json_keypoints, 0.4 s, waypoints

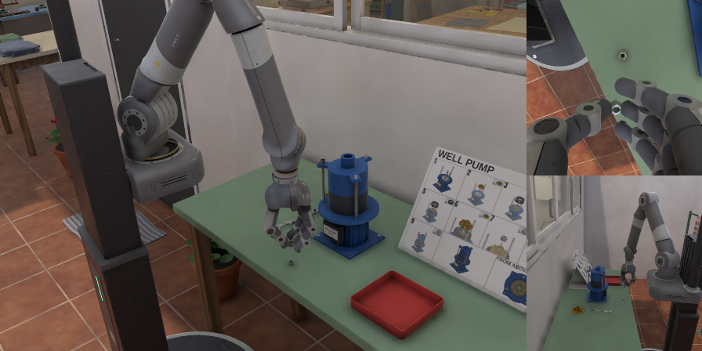R 281 -278 122, -1 1 -100, 95 -31 -1, 9, tips 0 -15 175, 30 9 176, 0 17 178, -30 12 177. Camera -330 -1245 891, 44 78 -45, 85 -53 -8
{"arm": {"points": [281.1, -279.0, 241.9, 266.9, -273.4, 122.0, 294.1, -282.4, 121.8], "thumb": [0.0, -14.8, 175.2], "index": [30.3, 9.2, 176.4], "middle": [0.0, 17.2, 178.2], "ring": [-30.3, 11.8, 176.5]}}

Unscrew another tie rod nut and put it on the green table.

{"arm": {"points": [272.4, -278.9, 167.1, 264.6, -272.7, 47.1, 279.4, -286.1, 47.1], "thumb": [0.0, -11.0, 173.0], "index": [30.3, 9.1, 176.4], "middle": [0.0, 9.9, 175.7], "ring": [-30.3, 12.1, 176.6]}}
